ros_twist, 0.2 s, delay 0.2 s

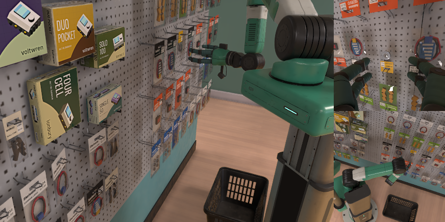R 64 -538 1029, 46 -89 -4, 89 46 0, 79, tips 18 -48 147, 18 48 147, -18 48 147, -18 -48 146. Camera 706 590 1345, -37 -83 -42, -92 39 4

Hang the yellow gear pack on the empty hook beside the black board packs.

finished: true
